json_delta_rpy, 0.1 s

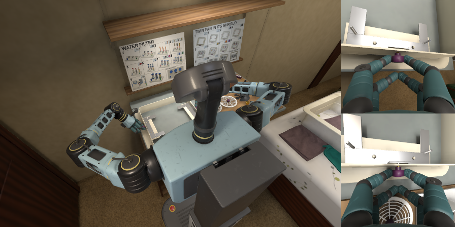R 470 -286 47, 29 36 -89, 95 -5 30, 18, tips 18 -17 130, 19 18 131, -19 6 126, -19 -6 126. L 483 137 43, -26 -51 -82, -96 3 29, 18, tips 19 16 130, 19 -19 131, -19 -6 126, -19 6 126. Base. Camera -188 204 828, 64 -27 -72, -44 -90 -6

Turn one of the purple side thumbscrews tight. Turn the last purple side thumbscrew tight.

{"right": {"position": {"x": 0.0, "y": -0.4, "z": -0.4}, "rotation": {"roll": 0.5, "pitch": 9.0, "yaw": 0.1}, "grip": 0.03}, "left": {"position": {"x": 0.8, "y": 0.1, "z": 0.1}, "rotation": {"roll": -0.3, "pitch": -9.3, "yaw": 0.2}, "grip": 0.03}}
